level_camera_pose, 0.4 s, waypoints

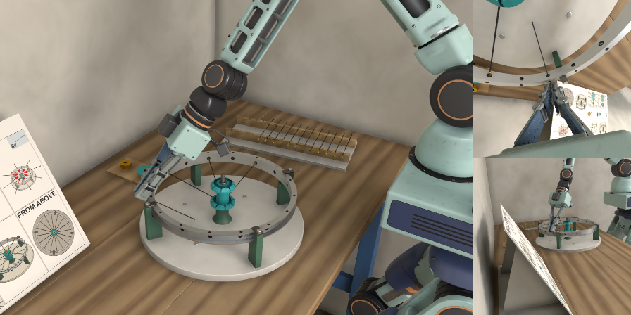R -169 635 924, -57 81 -14, 24 0 -97, 5. Base. Camera 752, 2 51 86, 100 -3 0
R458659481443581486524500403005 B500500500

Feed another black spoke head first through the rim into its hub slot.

R458659481443581486524500403000
